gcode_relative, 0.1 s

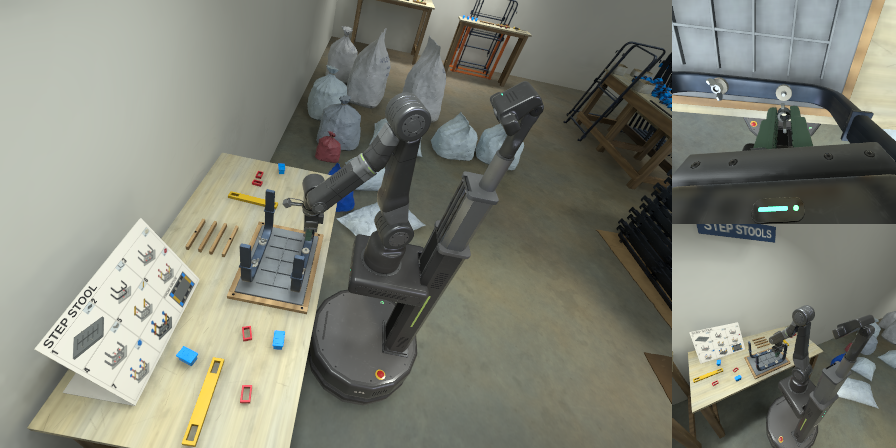R 359 30 133, -1 0 -100, 18 -98 0, 15. Base. Camera 295 918 1047, -2 -73 -68, -98 -12 16

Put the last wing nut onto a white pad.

G91 G1 X0.2 Y-0.5 Z-4.0 A-0.1 B-0.3 C-0.4 S0.0
